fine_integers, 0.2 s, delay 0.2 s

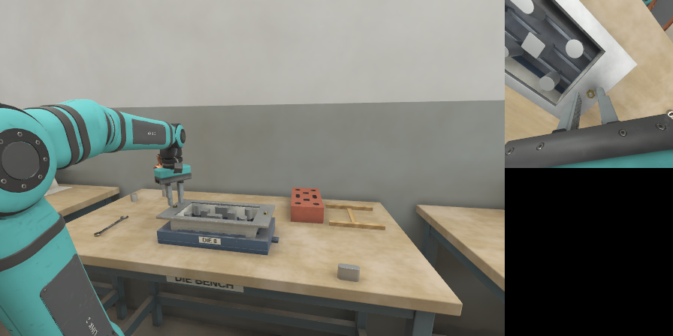R 441 81 116, 0 -1 -100, -86 51 0, 27. Camera -264 -402 408, 94 27 -21, 28 -96 -1
44133,8099,11648,15476,-27299,111,2678

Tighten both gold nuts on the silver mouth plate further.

44074,8587,10365,16094,-27014,-6,0
